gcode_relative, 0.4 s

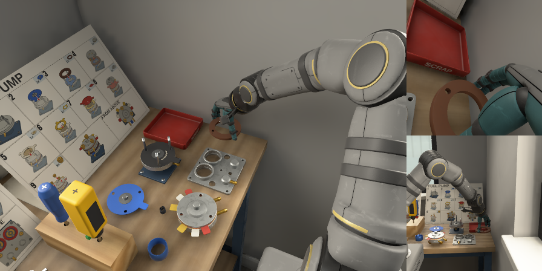R 381 -392 59, 2 0 -100, 81 -58 2, 81, tips 12 -11 103, 18 85 105, 3 85 105. Base. Camera 143 204 638, 33 -64 -69, -90 -43 -3

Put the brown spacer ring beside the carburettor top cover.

G91 G1 X-2.7 Y-2.9 Z-31.9 A0.0 B0.0 C0.0 S68.6
